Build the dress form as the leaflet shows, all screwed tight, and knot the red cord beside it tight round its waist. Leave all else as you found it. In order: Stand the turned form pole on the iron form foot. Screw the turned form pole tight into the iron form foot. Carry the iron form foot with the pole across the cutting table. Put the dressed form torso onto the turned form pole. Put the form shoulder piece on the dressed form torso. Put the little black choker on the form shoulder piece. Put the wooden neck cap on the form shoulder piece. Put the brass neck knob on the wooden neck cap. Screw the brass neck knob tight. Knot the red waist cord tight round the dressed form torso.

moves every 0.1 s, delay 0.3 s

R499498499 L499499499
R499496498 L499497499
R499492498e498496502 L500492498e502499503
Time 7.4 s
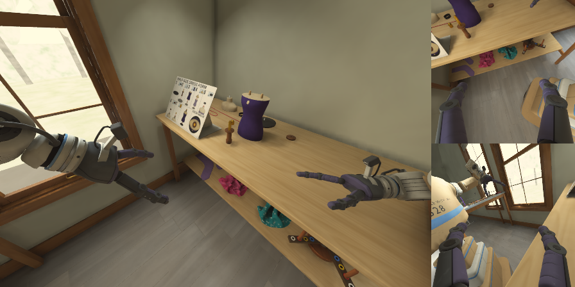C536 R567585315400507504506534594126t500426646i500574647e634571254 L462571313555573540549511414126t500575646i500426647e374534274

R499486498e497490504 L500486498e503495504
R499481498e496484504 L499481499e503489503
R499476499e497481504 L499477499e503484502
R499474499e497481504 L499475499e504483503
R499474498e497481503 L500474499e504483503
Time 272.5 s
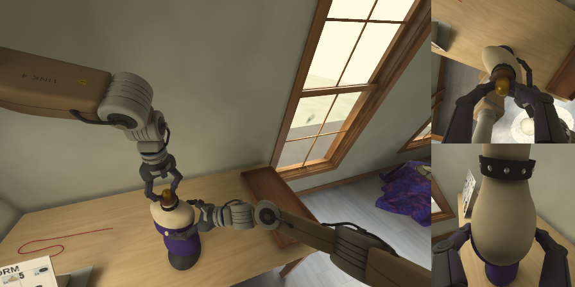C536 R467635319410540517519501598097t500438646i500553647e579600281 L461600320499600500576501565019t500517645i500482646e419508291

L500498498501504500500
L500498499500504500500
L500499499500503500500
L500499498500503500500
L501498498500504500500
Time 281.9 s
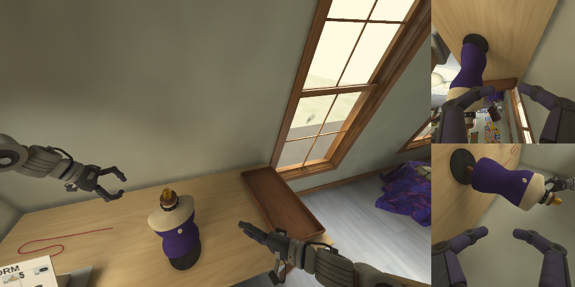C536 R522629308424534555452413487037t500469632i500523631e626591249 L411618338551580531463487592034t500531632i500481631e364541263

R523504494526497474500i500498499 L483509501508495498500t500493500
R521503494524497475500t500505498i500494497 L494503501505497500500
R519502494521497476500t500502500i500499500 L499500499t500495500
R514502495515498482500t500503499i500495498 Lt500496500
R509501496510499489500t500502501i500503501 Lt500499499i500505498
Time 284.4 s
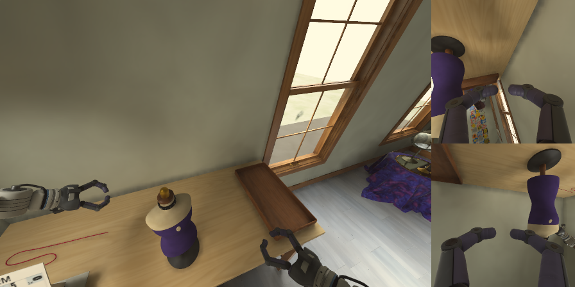C536 R540633304442534574421497439021t500481630i500519630e631588240 L391630340550565557446472579016t500516630i500484631e360551250

B470535427
B469535425
B468536424
B468537423
B470535427
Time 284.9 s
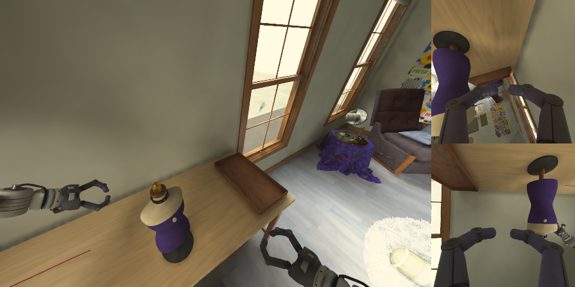C536 R540633304442534574421497439021t500481630i500519630e632588243 L391630341550565557446472579016t500516630i500484631e361551250

B471533430
B474530437
B477525446
B480521454
B484517463
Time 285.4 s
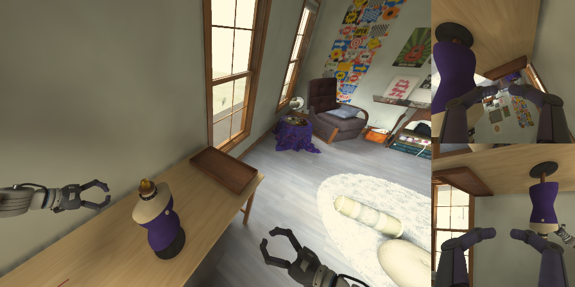C536 R541633304442534574421498439022t500481630i500519630e632588242 L392630341550565557446472579016t500516630i500484631e361551252

B489513474
B494507486
hold
hold
hold
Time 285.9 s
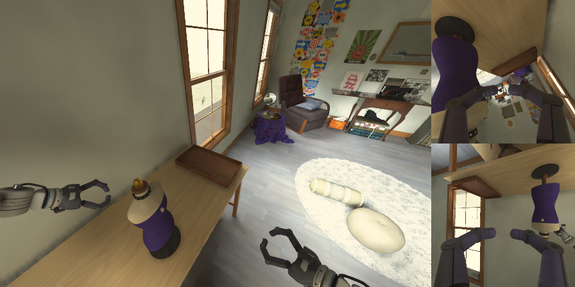C536 R541633305442534574421498439022t500481630i500519630e631588239 L392630341550565557446472579016t500516630i500484631e361551253

hold
hold
hold
hold
hold
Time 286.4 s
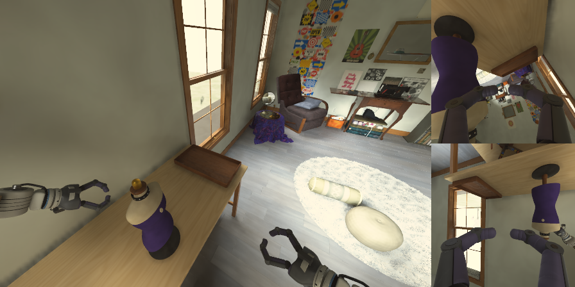C536 R540633304442534574421497439022t500481630i500519630e630588237 L391630341550565557446472579016t500516630i500484631e360551252

hold
R501502499e500504498 L501501499e500506499
R501508498e499511494 L501507498e500514498
R500515498e499518493 L500514498e500522497
R501520499e498522494 L501520499e500527498
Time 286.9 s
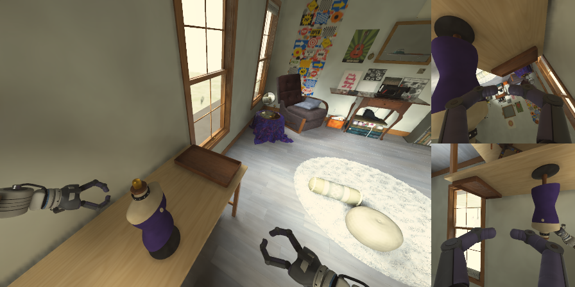C536 R540633304442534574421497439022t500481630i500519630e630588237 L391630341550565557446472579016t500516630i500484631e360551252

R501524499e497524494 L501524499e501528500
R501522499e498523495 L501521499e501525500
R501519499e499521496 L501518499e500523499
R501518499e499521496 L501517499e500523499
R501519499e499521497 L501518499e500523500
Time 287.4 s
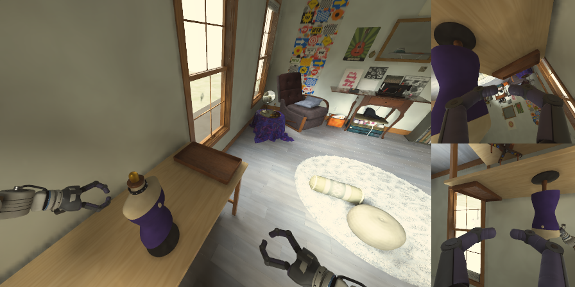C536 R540635304442534574421498439022t500481630i500519630e629589233 L391632340550565557446472579016t500516630i500484631e360554251

R501519498e499521497 L501518499e500523500
R501518499e499521497 L501518499e500523499
R501518499e499521497 L500518499e500523499
R501519499e499521497 L500518499e500523500
R500519499e499522497 L501519499e500523500
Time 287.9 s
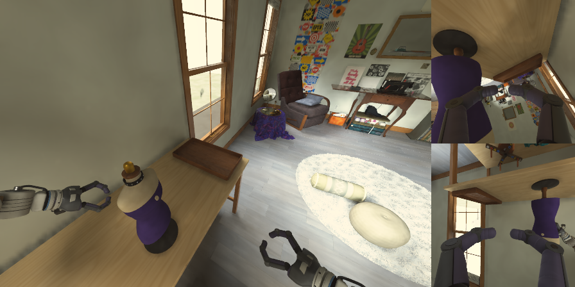C536 R541635304442534574421497439022t500481630i500519630e629589231 L392632341550565557446472579016t500516630i500484631e360556250

R500518499e499521496 L501517499e500523499
R501516499e499521495 L501515499e500523498
R501509499e500516496 L501509499e499519498
R501503499e500508497 Le500510498
hold
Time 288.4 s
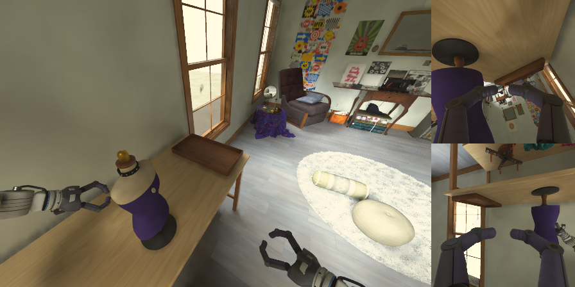C536 R540635304442534574421497439022t500481630i500519630e628590229 L391632340550565557446472579016t500516630i500484631e360557249

hold
hold
hold
L496502493498499501500
L491505486496498502500
L484510477492497502500
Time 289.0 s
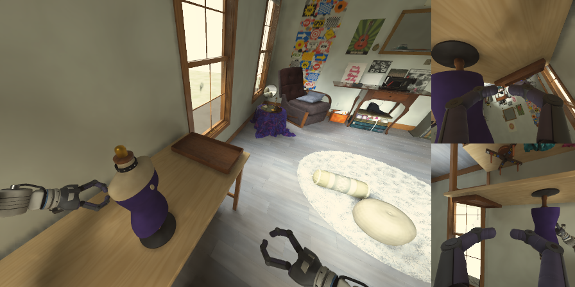C536 R540633304442534574421497439022t500481630i500519630e628591227 L391630340550565557446472579016t500516630i500484631e360559248

L477515469489496503500
L471518463487494504500
L470520461485493505500
L468521458484492506500
R501499499 L467521458485492506500
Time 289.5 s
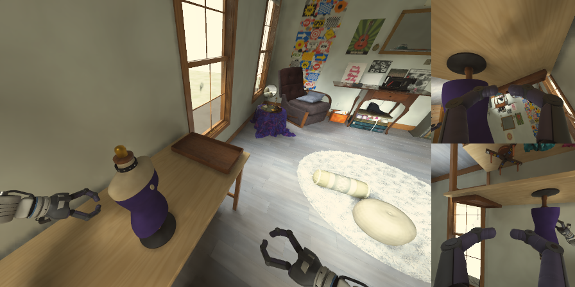C536 R540633304442534574421497439022t500481630i500519630e628591227 L384635331545573551443479579016t500516630i500484631e358556244

L468520458485492507500
L469520458485491508500
L468519458486491508500
L469518458486492509500
L470518459486492509500
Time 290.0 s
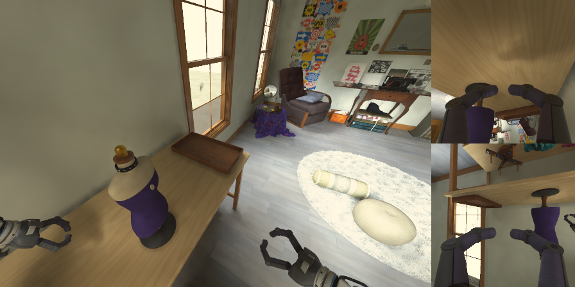C536 R541633304442534574421498439022t500481630i500519630e628591227 L366648308531589534433495574016t500516630i500484631e357553239

L470518459487492510500
L471516460488493510500
L475514464489494509500
L482510474492496507500
L489505483495498505500
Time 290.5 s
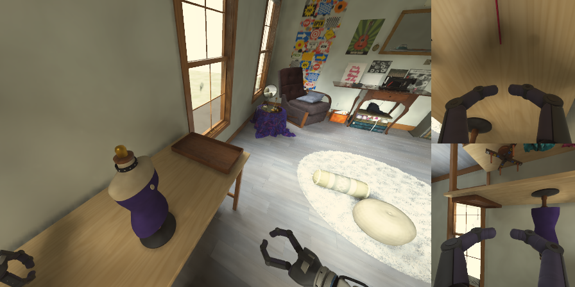C536 R541633304442534574421497439022t500481630i500519630e628591227 L348659285511598513422501562016t500516630i500484631e357553237

L495501491497499503500
hold
hold
L500503497
L498509494500501500500
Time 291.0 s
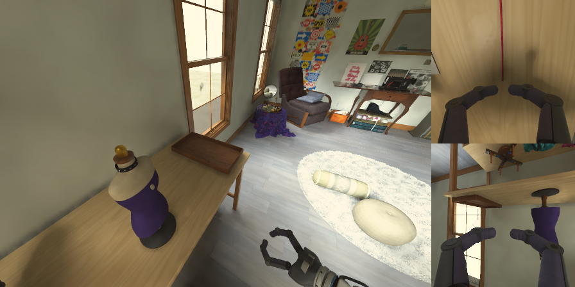C536 R541633304442534574421497439022t500481630i500519630e628591227 L338664272500600500418500557016t500516630i500484631e358555238

L495516491
L494521489501502500500
L495521490
L497519493
L499514496
